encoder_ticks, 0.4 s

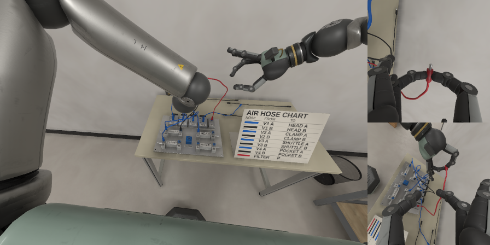R joints 121 61 -102 106 -46 38 124, 563 -144 1314, 19 76 -62, 74 30 60, 30, tips 0 -25 145, 23 102 130, 0 23 147, -23 102 129. L joints 129 5 -123 118 -74 -50 41, 641 18 1266, 97 -5 -25, 25 25 94, 5, tips 0 14 129, 23 -76 146, 0 -10 131, -23 -77 145. Torso joints 831. Base. Head 6 49. Camera 133 5 1554, 65 7 -76, 10 -99 0
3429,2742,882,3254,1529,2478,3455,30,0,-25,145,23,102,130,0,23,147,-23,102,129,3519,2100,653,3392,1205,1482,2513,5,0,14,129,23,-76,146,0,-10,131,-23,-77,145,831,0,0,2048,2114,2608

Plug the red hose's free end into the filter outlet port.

3430,2744,883,3258,1529,2478,3456,30,0,-25,144,23,102,130,0,23,147,-23,102,129,3521,2099,654,3395,1201,1482,2518,0,0,5,124,23,-77,146,0,4,122,-23,-76,145,831,0,0,2048,2115,2606
